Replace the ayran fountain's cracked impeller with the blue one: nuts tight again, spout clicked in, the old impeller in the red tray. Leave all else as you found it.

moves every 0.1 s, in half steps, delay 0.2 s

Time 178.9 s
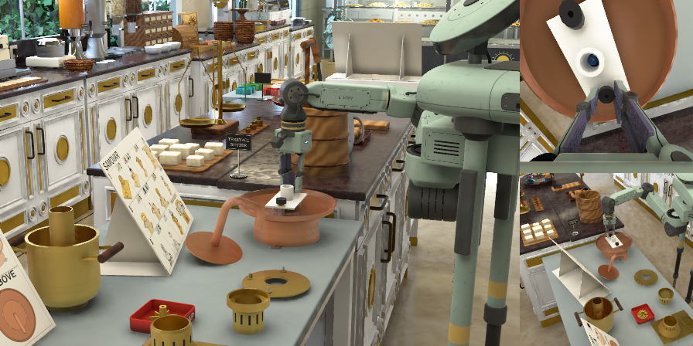C514 R522631745500600500438500579025e612581746

R502506500500620500500e502500500
R500504500500618500500e500508504
R500504500500618500500e500496498
R500504500500618500500e500504500
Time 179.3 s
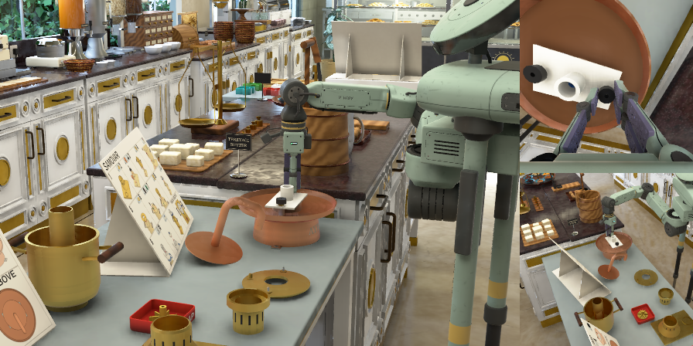C514 R522631745500600500523500597025e612581746

R500504500500616500500e500498498
R500504500500616500500e500502502
R500504500500620500500e500504502
R500504502500618500500e498506502
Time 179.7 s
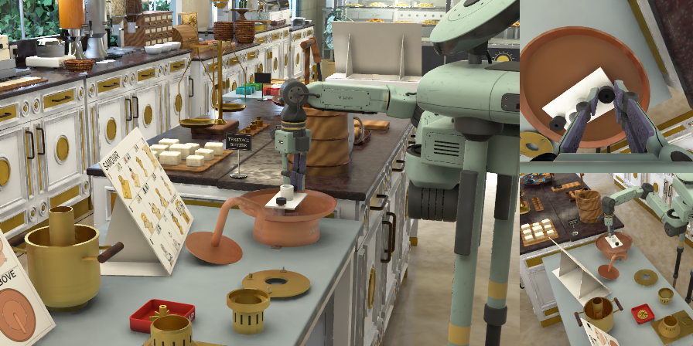C514 R522631745500600500590500543025e612580746

R500504502500616500500e500500500
R500504502500618500500e500500500
R500504502500612500500
R500504502500588500500e503480492
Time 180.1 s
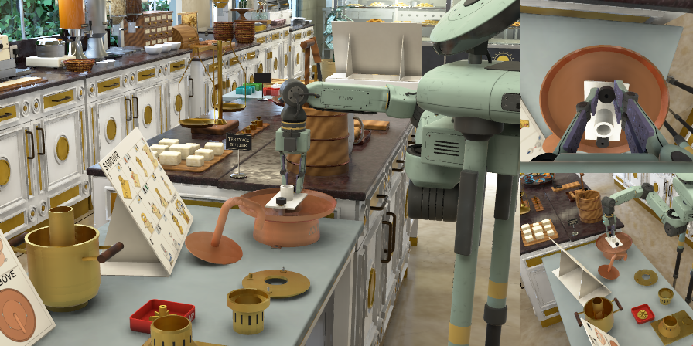C514 R522631745500600500590500456025e612580746

R500504502500560500510
R500504502500532500509
R500502500500506500500
R500500498500454500500
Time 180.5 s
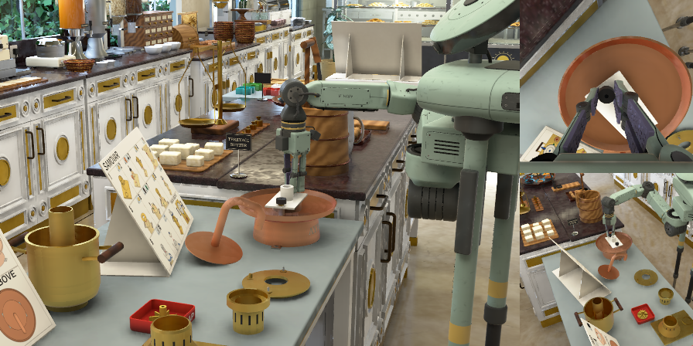C514 R522631745500600500550500413029e612577744

R500500500500406500500
R498500500500384500500
R498500500500382500500
R500500498500382500500e492546517
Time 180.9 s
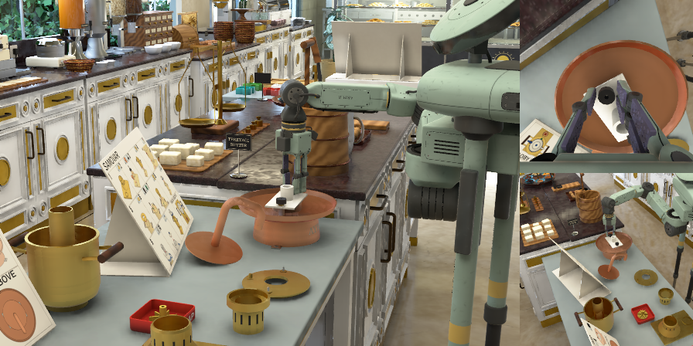C514 R522631745500600500589500454034e612582747

R500500498500382500500
R500502500500384500500e498512504
R502500500502384500500e500500500
R502500498502384500500e502492498
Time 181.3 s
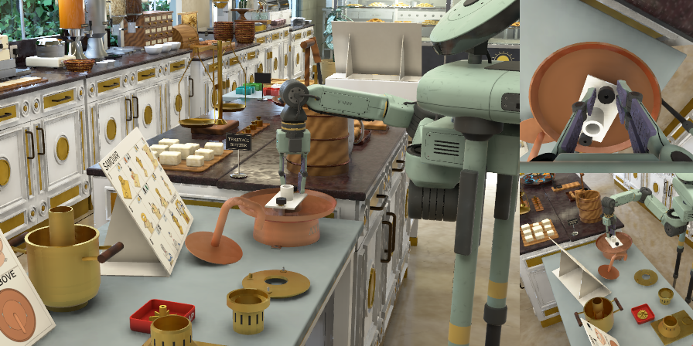C514 R522631745500600500595500531034e610589749

R500500498500382500500
R500500500500384498500e500500500
R500500502500382500500e500498498
R502500500500384500500e504490496
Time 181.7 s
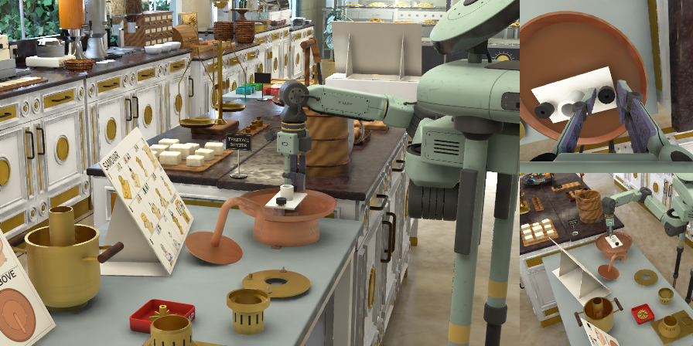C514 R522631744500600500536500593034e610589749

R502500500500384500500e502498500
R500500500500382500500e500504502
R500500500500382500500e500500500
R500500500500382500500
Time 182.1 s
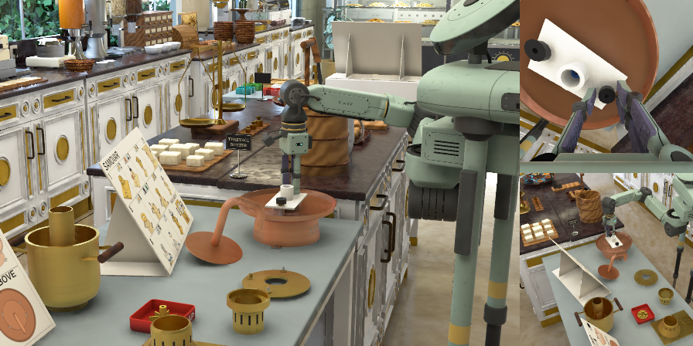C514 R523631745500600500450500587034e611589749

R500500502500382500500e500500500
R500502502500382498500e500494498
R502500502502384498500e502488496
R500500500500382500500
